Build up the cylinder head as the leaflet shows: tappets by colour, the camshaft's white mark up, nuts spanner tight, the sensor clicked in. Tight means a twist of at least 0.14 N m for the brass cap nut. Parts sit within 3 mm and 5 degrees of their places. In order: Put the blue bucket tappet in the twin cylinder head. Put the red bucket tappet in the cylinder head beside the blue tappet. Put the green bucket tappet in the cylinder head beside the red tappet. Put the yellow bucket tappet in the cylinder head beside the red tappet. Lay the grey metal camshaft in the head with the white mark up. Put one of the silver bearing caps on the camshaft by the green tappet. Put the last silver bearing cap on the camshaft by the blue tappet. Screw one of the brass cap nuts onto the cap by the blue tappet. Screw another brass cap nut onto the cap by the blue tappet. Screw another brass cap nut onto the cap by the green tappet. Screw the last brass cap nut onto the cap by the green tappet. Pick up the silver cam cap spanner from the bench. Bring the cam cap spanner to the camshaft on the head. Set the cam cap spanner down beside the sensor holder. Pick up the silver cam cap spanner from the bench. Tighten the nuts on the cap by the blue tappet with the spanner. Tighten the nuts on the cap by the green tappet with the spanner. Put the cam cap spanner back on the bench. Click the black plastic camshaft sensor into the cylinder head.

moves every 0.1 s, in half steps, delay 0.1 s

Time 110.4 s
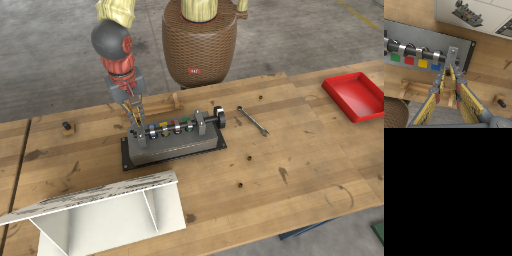C554 R456640360500600501408500461011e482502434

R501498503498582499500
R501498503498538499510
R501498503498510499508
hold
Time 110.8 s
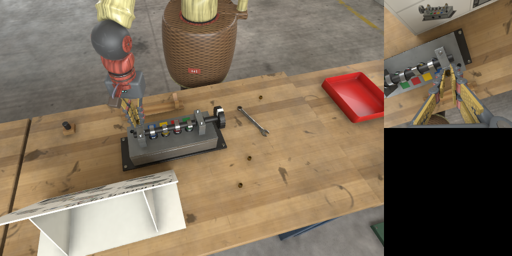C554 R456640359500600500400500508011e482502434

hold
R501498503500500500500
hold
R500496500500492500500
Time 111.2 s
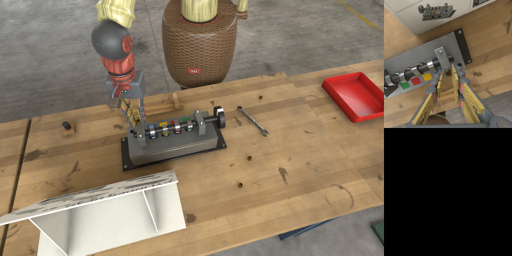C554 R456640360500600500400500509019e482502434

R499496502500450500500
R501496503500404500500
R501496503499378502500
R501498503499372502500
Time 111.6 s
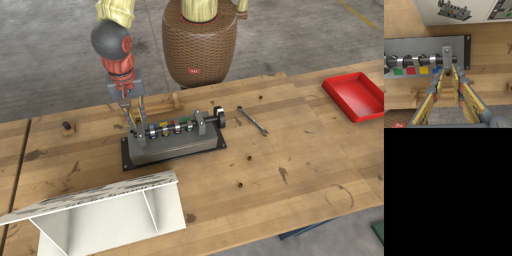C554 R456640360500600500406500466019e482502434

R501498503499372502500
R499496502502372501500
R499496502502372501500
R499496502500370500500
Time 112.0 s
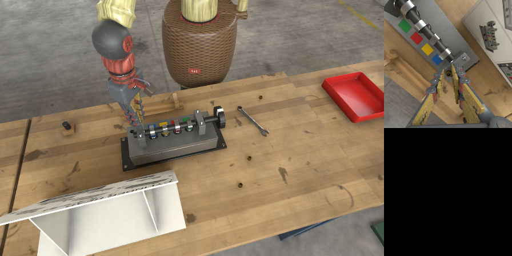C554 R456640360500600500468500405019e482502435

R501498503500370500500
R499496502499372502500
R499496502501372503500
R499496502501372503500
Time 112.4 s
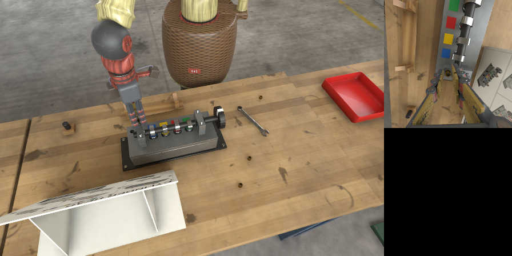C554 R455640360500600500554500416019e482502435

R502496501502372501500
R502496501500372500500
R499496502500372500500
R499498502499372502500
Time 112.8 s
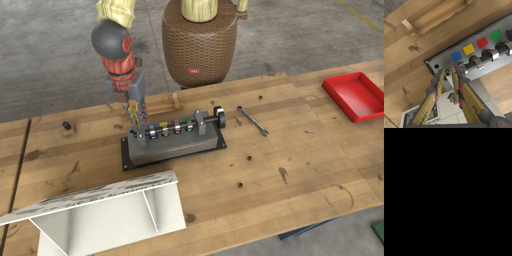C554 R456640359500600500599500490019e482502435

R499498502501370503500
R501498503501370503500
R502496501502372501500
R501496503500372500500
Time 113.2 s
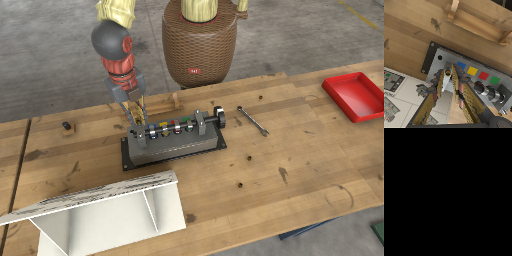C554 R455640359500600500570500572019e482502435

R501496503500372500500
R501496503499374502500
R502496501499388502500
R501496503500408500481
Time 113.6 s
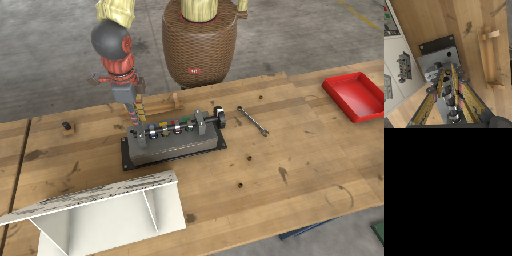C554 R456640359500600500489500599019e482502435

R501498503502446501500
R499498502500478500500
hold
hold
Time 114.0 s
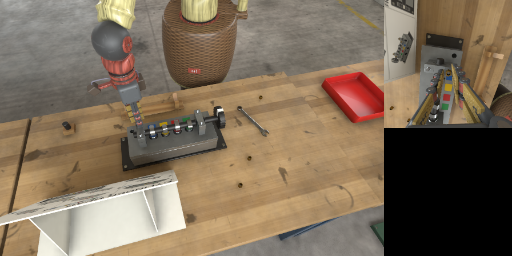C554 R456640359500600500457500590019e482502434

hold
hold
hold
hold
